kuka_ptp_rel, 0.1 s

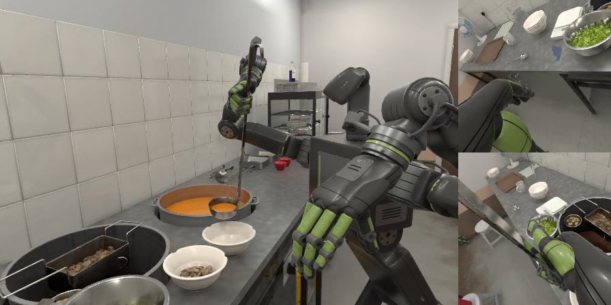R joints 110 35 -45 108 101 -91 106, 346 -19 461, -16 77 -62, 97 3 -22, 0, tips 62 98 79, 22 35 64, 5 37 70, -11 38 76, -29 43 46. L joints 115 84 -76 104 89 -92 21, 411 435 288, 0 0 -100, -100 0 0, 96, tips 15 12 123, 21 -106 124, 4 -106 125, -13 -107 122, -28 -104 102. Torso joints 442. Camera 667 768 510, -29 -94 -19, -95 31 -3

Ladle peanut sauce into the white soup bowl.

R: PTP_REL {A1 0.39, A2 -0.89, A3 -0.41, A4 -0.15, A5 -0.42, A6 0.22, A7 0.70}
